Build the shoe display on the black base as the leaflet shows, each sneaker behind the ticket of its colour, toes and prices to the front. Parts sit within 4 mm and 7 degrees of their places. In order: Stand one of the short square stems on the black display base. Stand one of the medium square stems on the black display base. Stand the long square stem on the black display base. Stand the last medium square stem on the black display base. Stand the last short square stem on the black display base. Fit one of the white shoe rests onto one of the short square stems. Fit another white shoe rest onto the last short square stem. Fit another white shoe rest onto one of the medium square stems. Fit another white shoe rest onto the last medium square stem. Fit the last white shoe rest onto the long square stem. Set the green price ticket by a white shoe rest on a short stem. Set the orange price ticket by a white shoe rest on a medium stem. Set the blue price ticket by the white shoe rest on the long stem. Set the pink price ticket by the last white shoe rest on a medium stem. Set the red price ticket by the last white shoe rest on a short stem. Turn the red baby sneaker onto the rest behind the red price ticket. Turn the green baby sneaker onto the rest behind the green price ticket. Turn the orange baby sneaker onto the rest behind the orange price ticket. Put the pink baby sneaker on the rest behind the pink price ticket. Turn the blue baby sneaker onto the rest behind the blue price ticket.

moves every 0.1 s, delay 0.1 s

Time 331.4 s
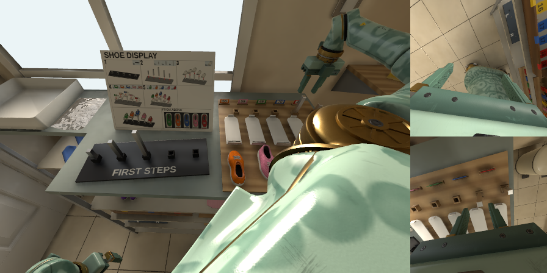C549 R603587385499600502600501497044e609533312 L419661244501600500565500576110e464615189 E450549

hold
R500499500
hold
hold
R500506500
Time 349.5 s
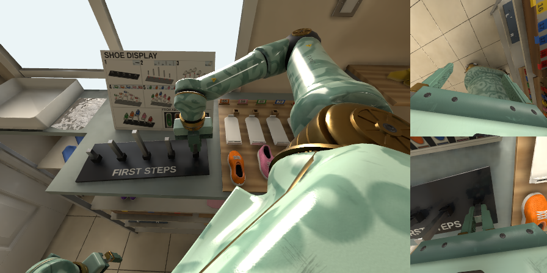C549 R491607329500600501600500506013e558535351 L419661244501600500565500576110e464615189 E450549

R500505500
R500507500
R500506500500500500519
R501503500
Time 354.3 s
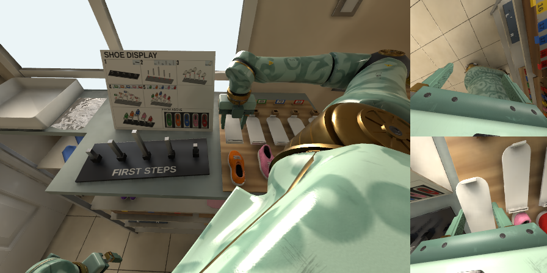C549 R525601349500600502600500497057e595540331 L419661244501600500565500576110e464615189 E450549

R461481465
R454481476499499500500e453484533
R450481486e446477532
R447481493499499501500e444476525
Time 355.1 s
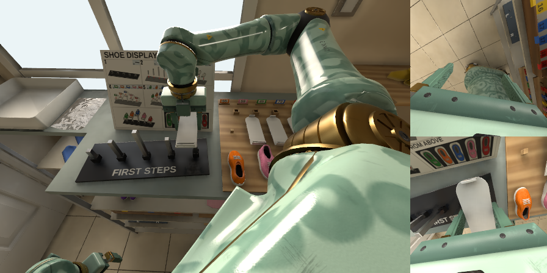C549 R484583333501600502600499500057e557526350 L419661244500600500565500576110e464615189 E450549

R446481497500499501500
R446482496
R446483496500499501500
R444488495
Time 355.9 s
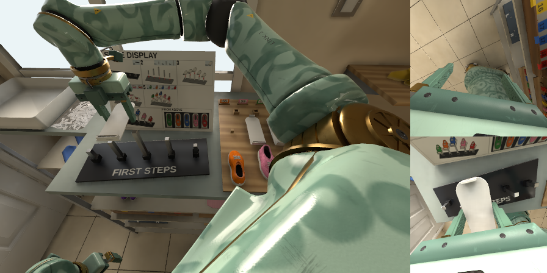C549 R437574330501600500600499504057e511518345 L419661244500600500565500576110e464615189 E450549

R449523494
R450527493501499501500
R452528493
R458528494501499502500
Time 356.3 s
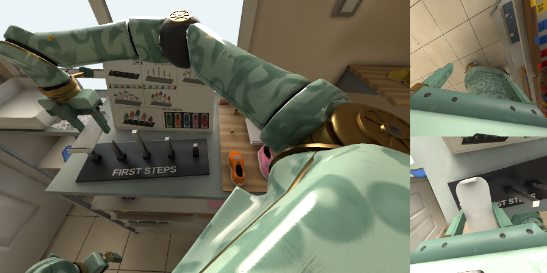C549 R416584327501600500600499505057e490524333 L419661244500600500565500576110e464615188 E450549

R466528495501499502500
R480523497
R491517499
R497509500
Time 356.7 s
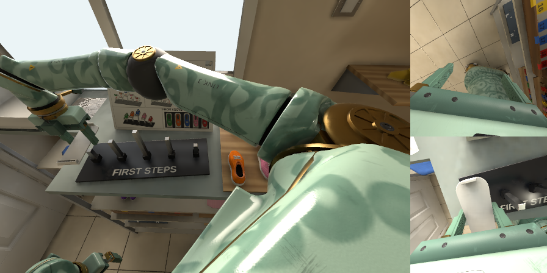C549 R404595326500600501600500506057e476534319 L420661244501600500565500576110e464615189 E450549

hold
hold
R501499500
hold
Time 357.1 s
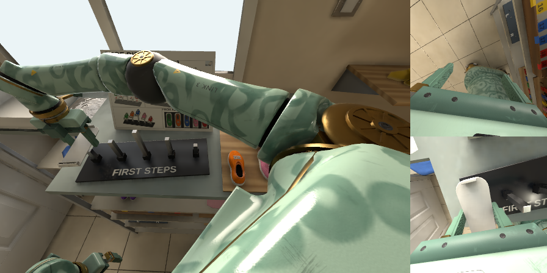C549 R403596326500600501600500506057e475535318 L419661244501600500565500576110e464615189 E450549

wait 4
R500499499
hold
hold
hold
R501501499
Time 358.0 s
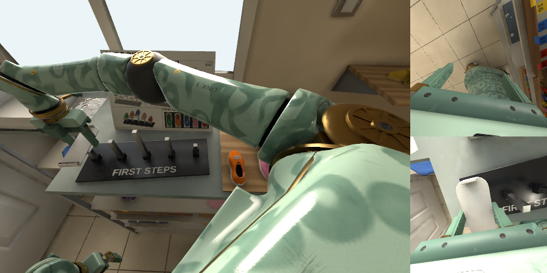C549 R403596326500600501600500506057e475535318 L419661244501600500565500576110e464615189 E450549

R501503498499500500500
R501503499
R501502499
R501503499
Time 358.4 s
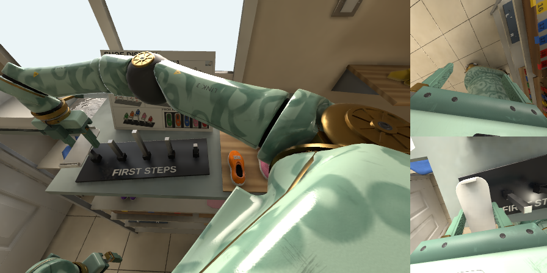C549 R403598325500600500600500506057e475536318 L419661244501600500565500576110e464615189 E450549

R501504499
R500504500
R500504500
R500506499
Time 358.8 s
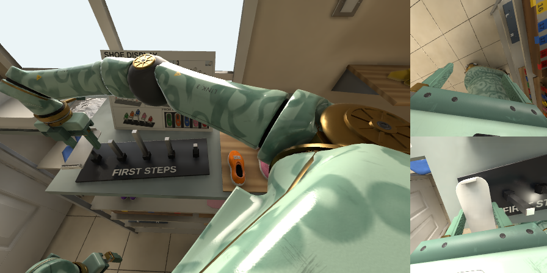C549 R404599325500600500600500506057e475537318 L419661244501600500565500576110e464615189 E450549

R501507500
R501504500
hold
hold
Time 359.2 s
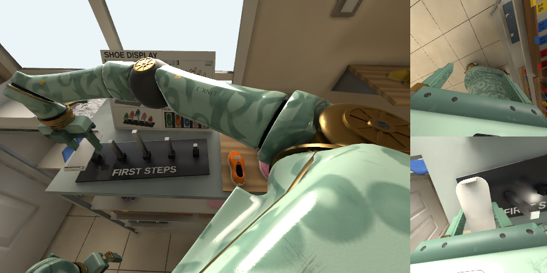C549 R404602325500600500600500506057e475538318 L419661244501600500565500576110e464615189 E450549

R500501500
R500503500
R500504499
R500503499500500500515
R501502500
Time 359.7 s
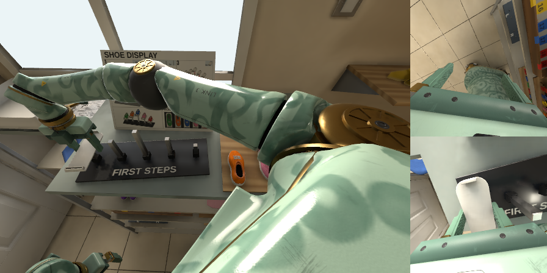C549 R404603325500600500600500506057e475539317 L419661244501600500565500576110e464615189 E450549

hold
hold
hold
hold
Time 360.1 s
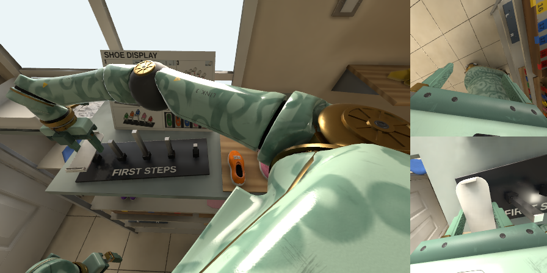C549 R404604325500600500600500506061e475539318 L419661244501600500565500576110e464615189 E450549

hold
hold
hold
R500490500
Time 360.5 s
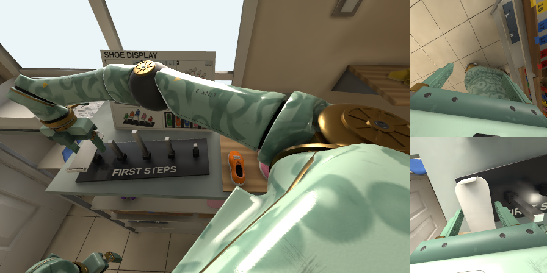C549 R404604325500600500600500506072e475539318 L419661244501600500565500576110e464615189 E450549

R501479500500500500504
R508466500
R518459501
R531460503
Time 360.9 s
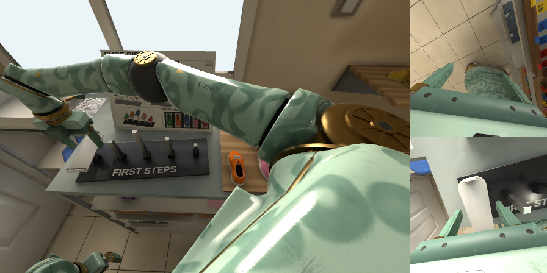C549 R404598325500600500600500506076e477534320 L420661244501600500565500576110e464615189 E450549

R542465503
R549470504499501499500
R552474504
R554483504499501499500
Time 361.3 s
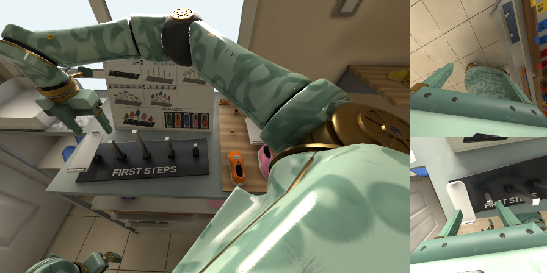C549 R418582327499600501600501506076e493523335 L419661244501600500565500576110e464615189 E450549

R555491504
R557496505
R557498504
R557500504500501499500
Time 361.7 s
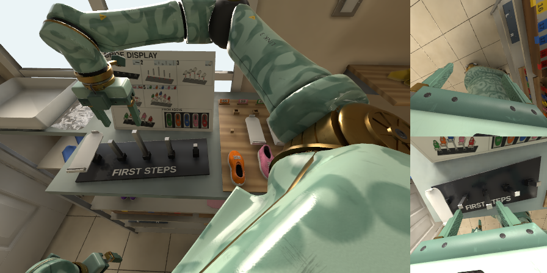C549 R444576329499600501600501504076e515519346 L419661244501600500565500576110e464615189 E450549

R558501504
R558504505
R557507505499501499500
R557509504
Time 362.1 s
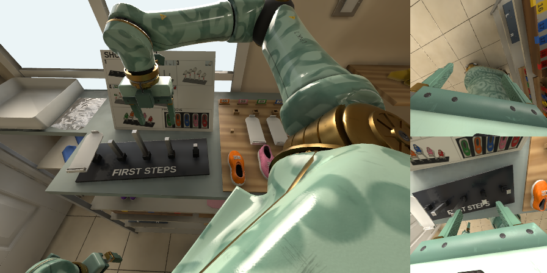C549 R469576331499600501600501503076e539521351 L419661244501600500565500576110e464615189 E450549

R557510504
R557509504500501499500
R557509504
R556509507
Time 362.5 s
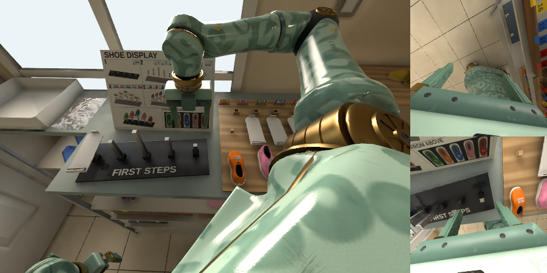C549 R493580333499600500600501502076e564527349 L419661244501600500565500576110e464615189 E450549

R556510510
R555510514
R554509517500501499500
R554509518e541527458
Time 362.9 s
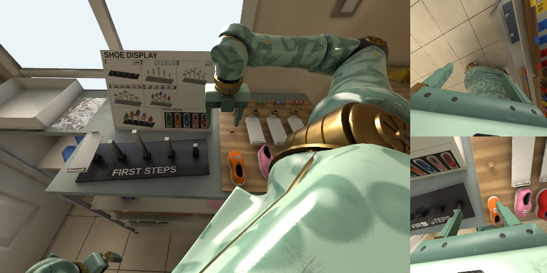C549 R514584336499600500600501502076e589537336 L419661244501600500565500576110e464615189 E450549

R555510517
R555510514501501499500
R557509511
R557509509
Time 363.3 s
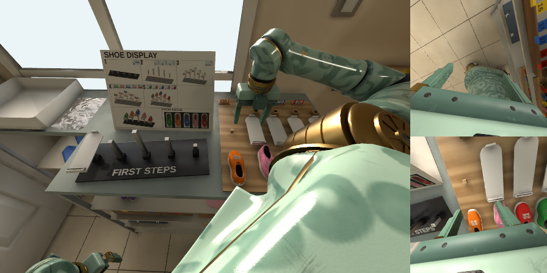C549 R539588344499600500600501500076e606547316 L419661244501600500565500576110e464615188 E450549

R557509510e519503456
R556509510e514501461
R557509510500501499500e511498465
R557509509e508496470
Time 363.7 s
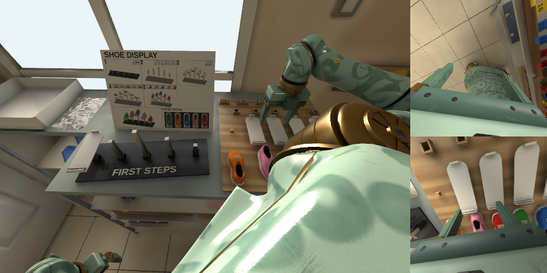C549 R563592348499600501600501500076e615548297 L419661244501600500565500576110e464615189 E450549

R557509509501501499500e506497473
R557509510501501499500e504495480
R557509510e503496485
R557509509501501499500e502496489
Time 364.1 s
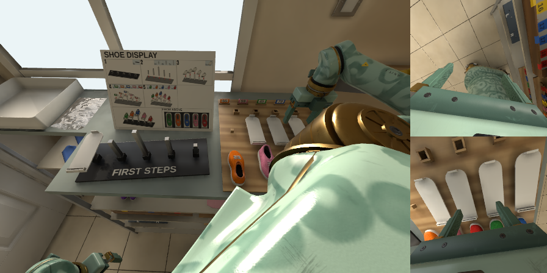C549 R587596352499600501600501499076e617546286 L419661244501600500565500576110e464615189 E450549

R557509509e501498494
R552509508e500500500
R544510507500501498500
R529511505
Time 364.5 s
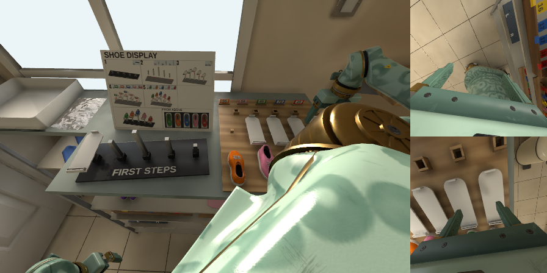C549 R610601356499600501600501498076e618546283 L419661244501600500565500576110e464615189 E450549

R514511502
R505507500
hold
hold
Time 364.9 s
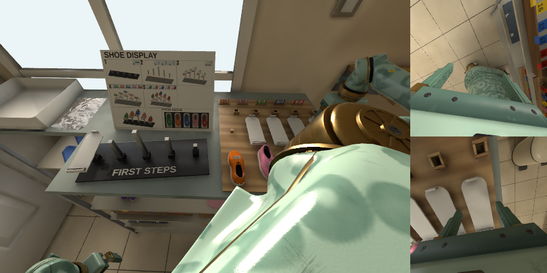C549 R618605357500600501600500497076e618547284 L419661244501600500565500576110e464615189 E450549

R500506499501500500500
R501512499
R501518499
R501521500e498513500
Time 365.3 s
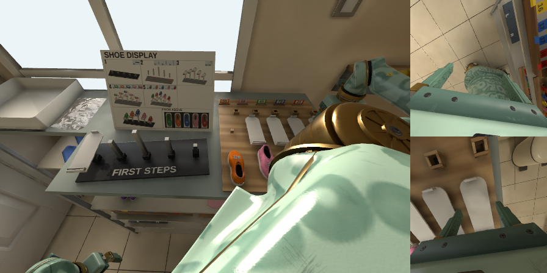C549 R618608357500600502600500497076e617548283 L419661244501600500565500576110e464615189 E450549

R500518500e498513500 Le501500501
R500511499
R500505499
hold
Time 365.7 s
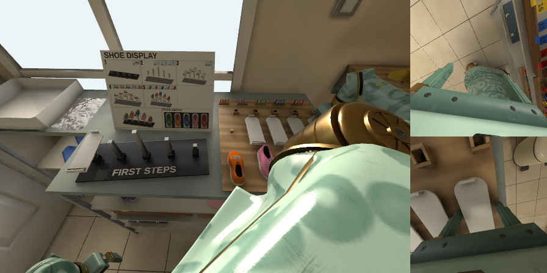C549 R618615357500600502600500497076e616553284 L419661244501600500565500576110e464615189 E450549

hold
R500500500500500500460
R500500500500500500460
R500499500500500500460
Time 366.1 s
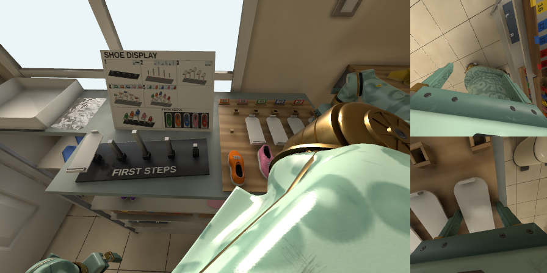C549 R618615357500600502600500497075e617553284 L419661244501600500565500576110e464615189 E450549

R500499500500500500490
R500498500500500500490
R500491500500500500490
R499482499
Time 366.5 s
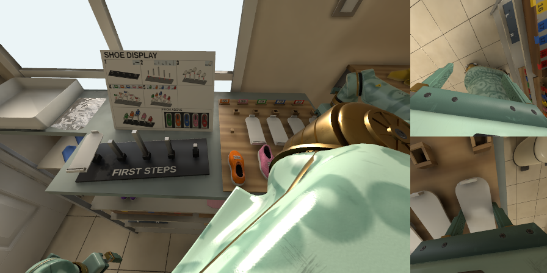C549 R618615357500600502600500497057e617553284 L419661244501600500565500576110e464615189 E450549

R491476497500499500500
R480475496
R466481494e501497496
R454490492e500503497
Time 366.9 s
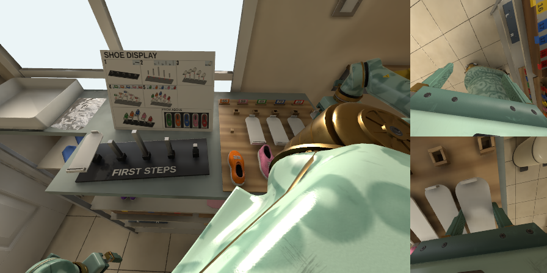C549 R614606356500600502600500498057e618548282 L419661244500600500565500576110e464615189 E450549

R448494490500499501500e499505501
R447495490499498501500e499503506
R447495490e498505511
R447495491e497505516
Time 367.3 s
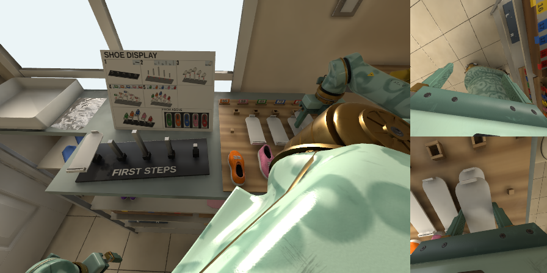C549 R596603353500600502600500499057e617549283 L419661244500600500565500576110e464615189 E450549

R446495491500499501500e496504520
R446495491500498500500e494505526
R446495491
R446495492499499501500
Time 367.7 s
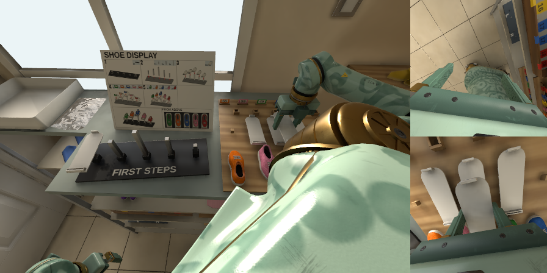C549 R570600348501600502600499501057e616551291 L419661244500600500565500576110e464615189 E450549

R446495492499499501500
R446494492500498501500e481502543
R447494492
R447494492500499501500
